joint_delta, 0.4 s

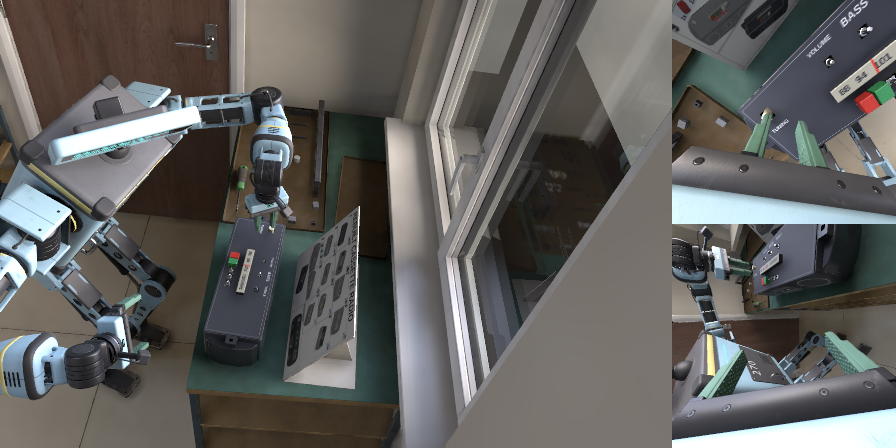R joints 107 89 -67 110 149 -80 -3, 394 -327 232, -5 85 -52, 37 -47 -80, 108. L joints 132 34 -90 103 -81 94 29, 497 134 157, 0 -1 -100, -66 -75 1, 34. Torso joints 338. Base. Camera 939 -900 1461, -15 65 -75, 92 36 13

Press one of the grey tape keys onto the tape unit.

R504500504500501497505500 L513640464480488499619500 T497 B500500500
